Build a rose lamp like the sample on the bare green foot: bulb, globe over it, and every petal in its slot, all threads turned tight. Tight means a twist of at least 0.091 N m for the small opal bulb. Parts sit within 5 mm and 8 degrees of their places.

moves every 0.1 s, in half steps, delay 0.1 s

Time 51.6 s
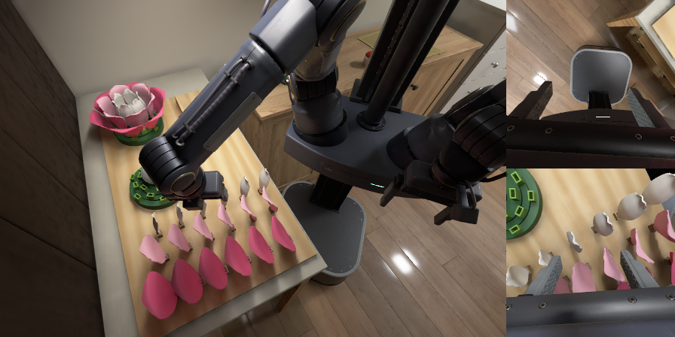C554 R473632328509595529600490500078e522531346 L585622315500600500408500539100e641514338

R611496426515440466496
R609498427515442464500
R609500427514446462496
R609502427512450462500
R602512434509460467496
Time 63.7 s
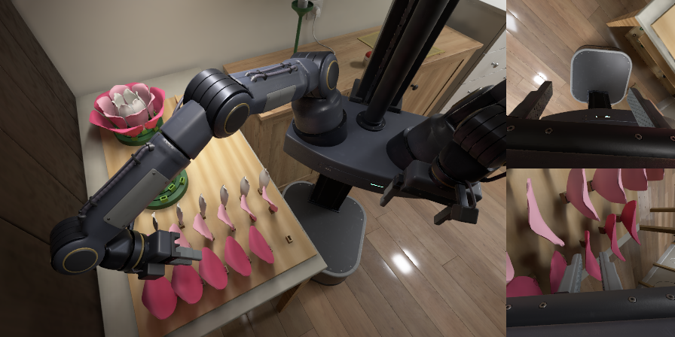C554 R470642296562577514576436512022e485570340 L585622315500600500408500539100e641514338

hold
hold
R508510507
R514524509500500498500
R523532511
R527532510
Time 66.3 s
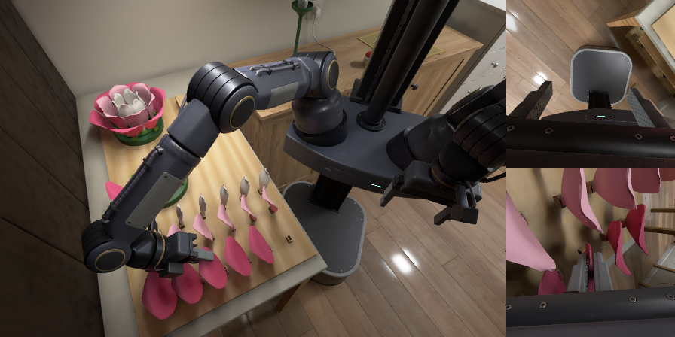C554 R476648298562577514576436513007e487566339 L585622315500600500408500539100e641514338

R483428506495484505500e513474503
R468408511492464510500
R451404527489444515497
R439416546487428515500
R428434563491422514500
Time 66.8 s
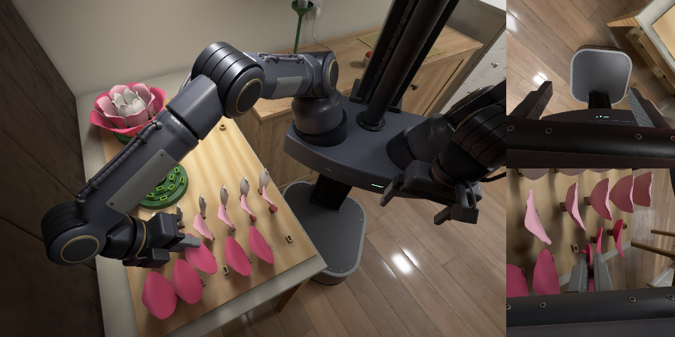C554 R469629301552582524574443535007e490558341 L585622315500600500408500539100e641514338

R424450574494420511500
R418464584500416508500
R419478586505418505500
R417496588511418502500
R422518583514418499500
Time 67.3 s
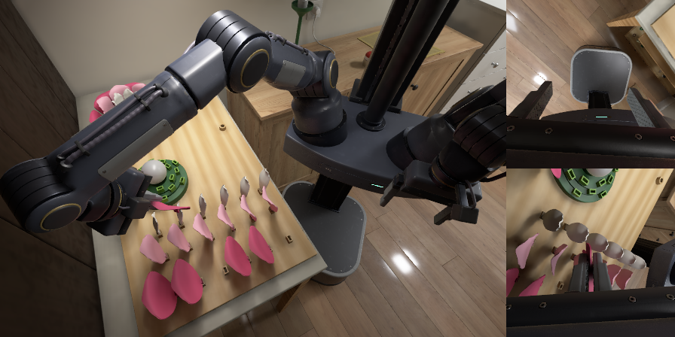C554 R448617320518587547535450579006e493549346 L585622315500600500408500539100e641514338

R444558564516430498507
R465590545516442498500
R483590526510466500500
R495570513504486499500
R499546506
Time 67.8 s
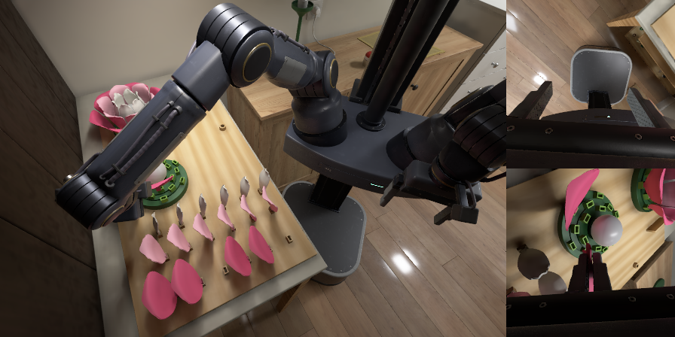C554 R434630334490580559489440579006e493549346 L585622315500600500408500539100e641514338

R502528502
R504514501
hold
hold
hold
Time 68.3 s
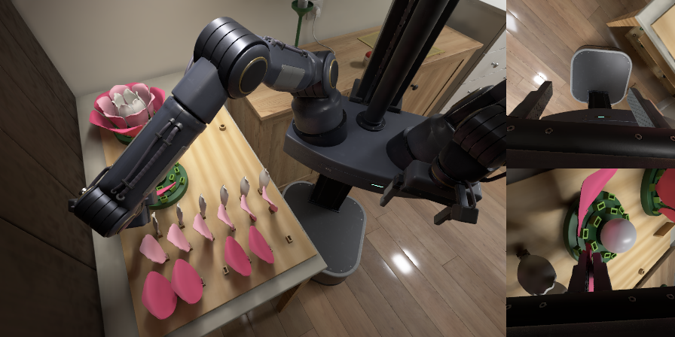C554 R434639335488580559486439578006e492552344 L585622315500600500408500539100e641514338

R502502500
R503506497502500500500
R505508497
R504510499
R502510502
R501508504
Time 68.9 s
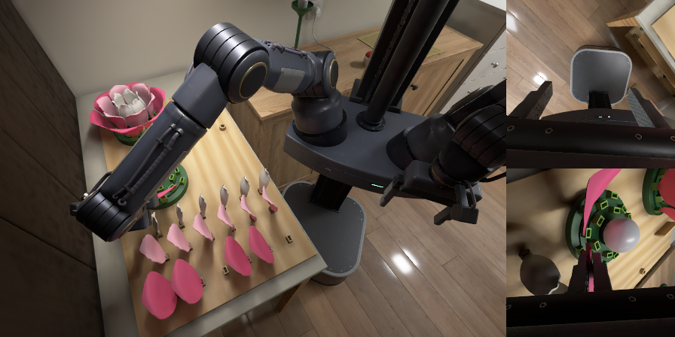C554 R434641334488579560486439578006e492554343 L585622315500600500408500539100e641514338

hold
R502500502
hold
hold
R502504502
R502508502
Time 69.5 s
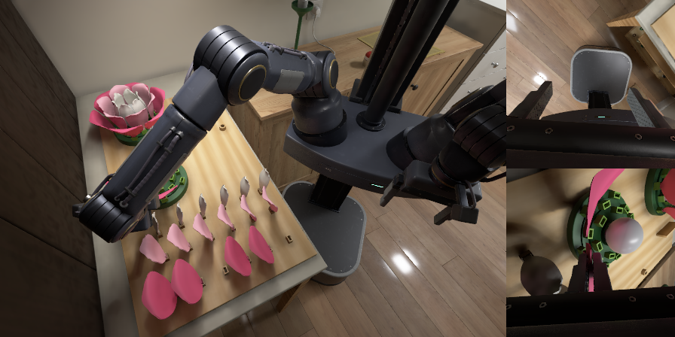C554 R434643334488579560486439578006e492554343 L585622315500600500408500539100e641514338

R500510502
R500508502500500498518
hold
hold
hold
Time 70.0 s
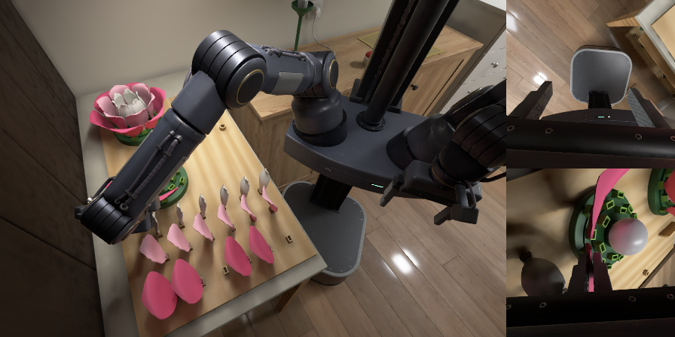C554 R434645335489579560485439578006e491556342 L585622315500600500408500539100e641514338

hold
hold
hold
hold
hold
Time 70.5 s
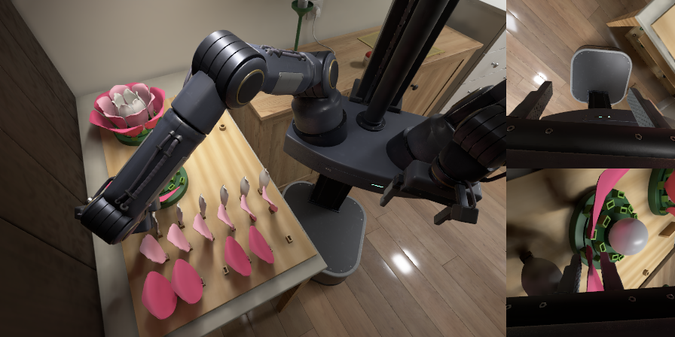C554 R434645335489579560485439578024e491556342 L585622315500600500408500539100e641514338

hold
R502496500
R504482489
R508462474498502502500
R522442458497510503500
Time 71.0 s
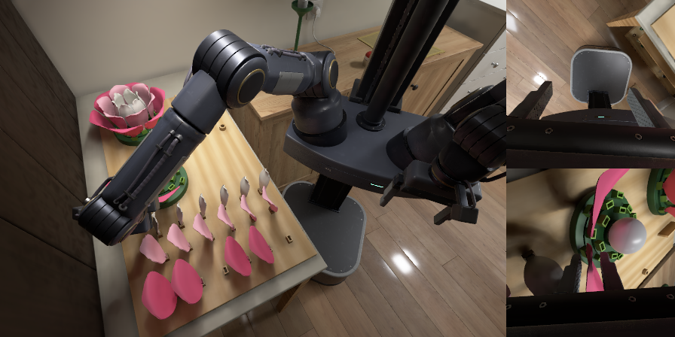C554 R434643333489579560486439578024e491556342 L585622315500600500408500539100e641514338

R538432449492524502500
R559454450486548503500
R572482455482572504500
R577502460486582501500
R576508463489584498500
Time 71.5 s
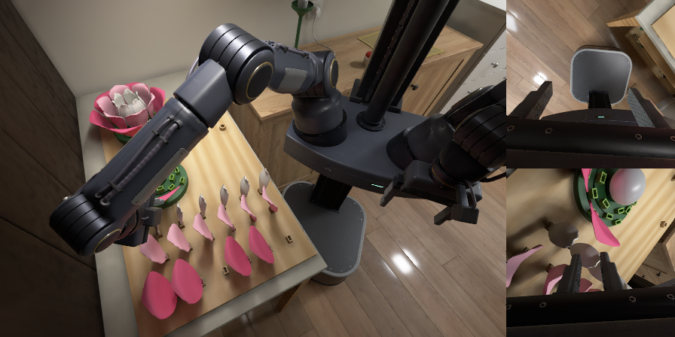C554 R446632321506584553515447583024e494553342 L585622315500600500408500539100e641514338

R578510462495586495500
R577510460500586492500
R575512461506584489500
R575512461509582486500
R579514460513574485500
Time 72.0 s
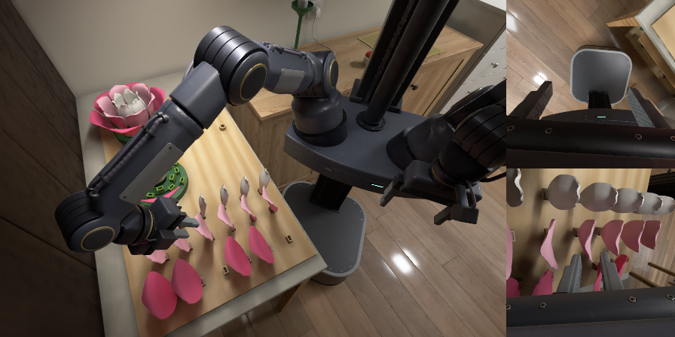C554 R468635309547583528570445545024e492554343 L585622315500600500408500539100e641514338

R580518462513560485500
R564526476508538490500
R538530496503514497500
R517520504
R505506503
